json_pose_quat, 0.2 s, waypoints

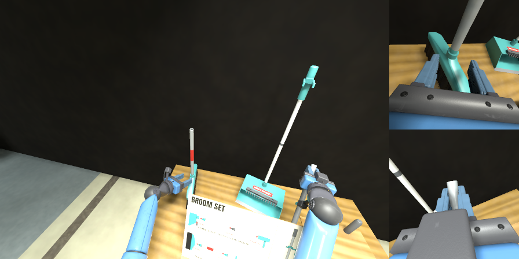R 549 -499 367, 86 -47 -20, -49 -87 -7, 17. L 670 51 157, 68 -63 -38, -63 -76 14, 56. Base. Head 0 34. Camera 119 0 876, 82 0 -57, 0 -100 0
{"right": {"position": [0.549, -0.499, 0.367], "rotation": [0.134, 0.745, -0.216, 0.616], "gripper": 0.017}, "left": {"position": [0.670, 0.051, 0.157], "rotation": [0.244, 0.795, -0.244, 0.499], "gripper": 0.056}, "base": [0.000, 0.000, 0.000], "head": [0.002, 0.601]}

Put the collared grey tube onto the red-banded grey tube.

{"right": {"position": [0.563, -0.458, 0.388], "rotation": [0.107, 0.698, -0.245, 0.665], "gripper": 0.000}, "base": [0.000, 0.000, 0.001], "head": [0.005, 0.602]}
